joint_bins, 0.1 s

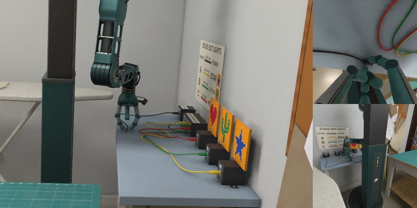R joints -63 -19 113 7 -76 156, 162 147 16, -2 -36 -93, -6 -93 36, 30, tips 0 30 107, 17 10 152, -17 10 153. Torso joints 775. Base. Camera -31 -1554 491, 18 96 -21, 98 -17 7

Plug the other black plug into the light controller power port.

128 128 127 128 128 128 50 128 128 128 128 128 128 128 128 128 128 128 128 128
